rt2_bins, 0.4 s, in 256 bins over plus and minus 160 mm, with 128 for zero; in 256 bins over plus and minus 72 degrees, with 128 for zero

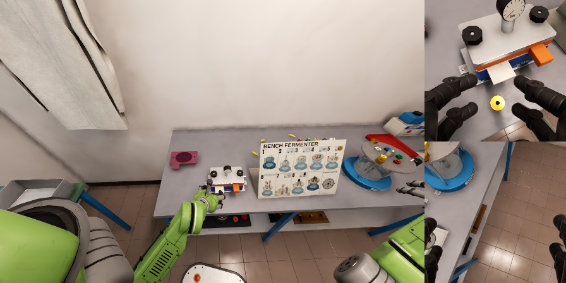R 424 -612 1119, 33 -47 -82, -82 -57 0, 126, tips 18 -74 147, 18 74 147, -18 74 147, -18 -74 147. L 408 77 945, 67 -12 -73, -18 -98 0, 40, tips 19 28 147, 18 -28 147, -18 -28 146, -18 28 146. Base. Camera 111 17 1576, 69 15 -70, 21 -98 0

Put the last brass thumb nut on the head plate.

0 128 128 128 128 128 128 0 128 128 128 128 128 128 128 128 128 128 128 128 130 124 110 128 128 127 174 128 128 128 128 128 128 128 128 128 128 128 128 128 128 128
